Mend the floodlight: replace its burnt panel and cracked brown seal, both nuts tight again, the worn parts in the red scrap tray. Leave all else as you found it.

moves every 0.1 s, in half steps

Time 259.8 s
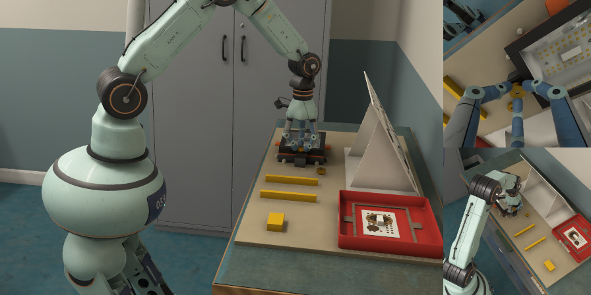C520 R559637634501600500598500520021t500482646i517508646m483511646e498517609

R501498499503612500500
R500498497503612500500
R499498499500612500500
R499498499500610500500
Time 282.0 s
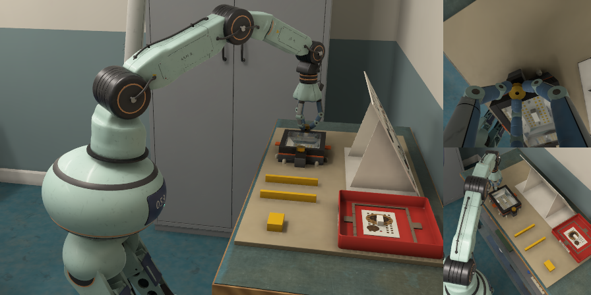C520 R571637689500600500530500405021t500482646i516509646m483509646e506546638

R501498499500608500500
R501498499500608500500
R501498499501606501500t500517491i478489487m520488488
R501498499500572500500t500507497i491495496m509495496
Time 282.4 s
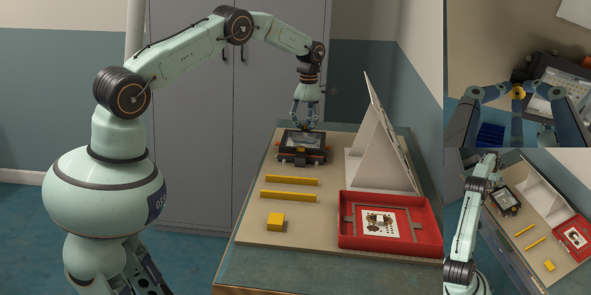C520 R571637689500600500452500412021t500482646i516509646m483509646e506547638

R500498500500530500500t500499500i501500500m499500500
R500500500500506500500t500497500i503501500m498501500
Rt500495500i504502500m497502500
R500500500t500494500i505503500m496503500
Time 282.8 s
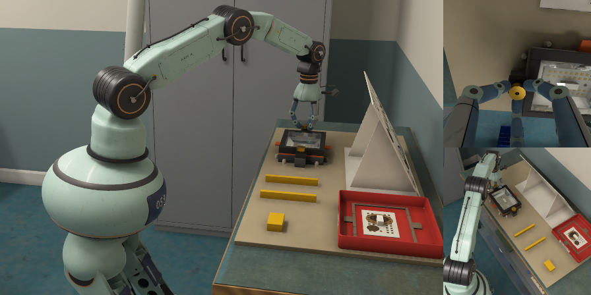C520 R572637689500600500440500420027t500479646i519510646m480511646e506547638

Rm496503500
Rm498502500
R500500500500496500500
R500500500500462500500
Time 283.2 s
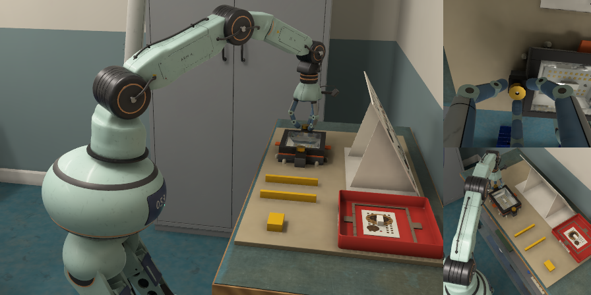C520 R572637689500600500441500419036t500474646i523513646m477513646e506547638

R500500500500420500500
R500500500499398499500
R500500500499392499500
R500500500500392500500
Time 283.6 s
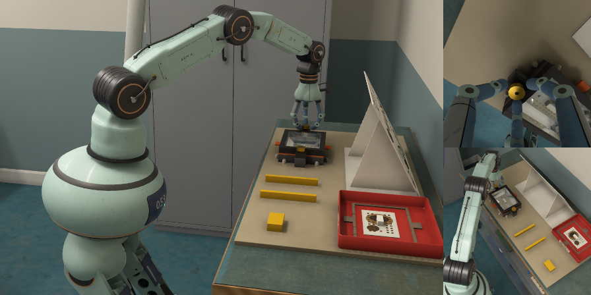C520 R571637689500600500507500400036t500474646i523513646m477513646e506547639

R500500500500392500500
R500500500500390500500
R500500500500390500500
R500500500500390500500
